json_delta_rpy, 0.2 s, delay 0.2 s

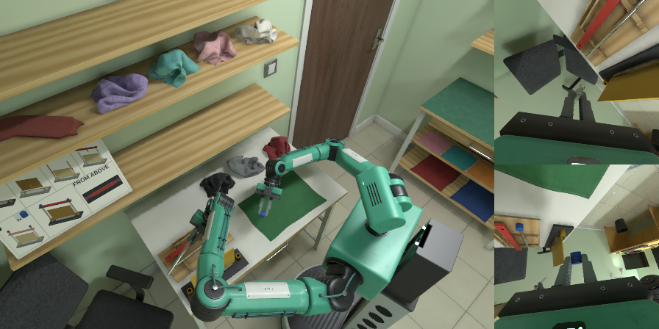R 477 53 175, -25 78 -57, -95 -30 0, 20. L 610 356 241, 29 64 -71, -85 -18 -50, 10. Base. Camera 84 673 1405, 39 -50 -77, -80 -60 -1

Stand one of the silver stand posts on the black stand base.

{"right": {"grip": 0.00}, "left": {"position": {"x": -4.7, "y": 11.2, "z": 3.8}, "rotation": {"roll": -3.9, "pitch": -5.1, "yaw": 4.3}, "grip": 0.00}}
